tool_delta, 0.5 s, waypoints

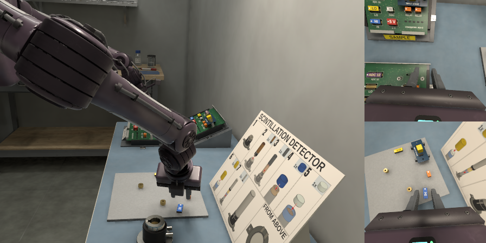R 16 452 719, 7 85 53, 99 0 -14, 31. L -94 409 1212, 49 87 3, 7 0 -100, 31. Base. Camera 1321, 1 32 95, 100 -4 0

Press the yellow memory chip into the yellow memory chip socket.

R488499537500500499500 L500500500 B500500500
